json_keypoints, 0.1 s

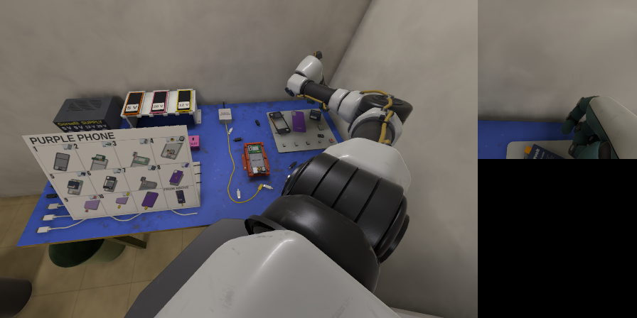R 223 -781 73, 12 -27 -96, -92 -40 0, 33, tips 15 14 109, 16 80 110, 7 43 74, -10 40 66, -21 39 60. Base. Head -47 55. Camera 63 -59 613, 35 -41 -84, -73 -68 3
{"arm": {"points": [209.0, -748.6, 188.2, 247.2, -770.4, 73.5, 199.0, -791.5, 73.5], "thumb": [15.4, 13.9, 109.4], "index": [15.6, 79.9, 109.7], "middle": [6.6, 43.3, 73.8], "ring": [-9.7, 40.3, 65.9], "little": [-21.4, 38.8, 59.8]}, "base": [0.0, 0.0, 0.000], "head": [-0.817, 0.962]}

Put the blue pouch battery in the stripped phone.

{"arm": {"points": [208.3, -748.5, 187.6, 246.4, -770.1, 72.8, 198.4, -791.0, 72.8], "thumb": [15.3, 13.7, 109.4], "index": [15.5, 80.0, 109.7], "middle": [6.6, 43.6, 73.6], "ring": [-9.8, 40.8, 65.1], "little": [-21.2, 38.8, 59.9]}, "base": [0.1, 0.1, 0.000]}
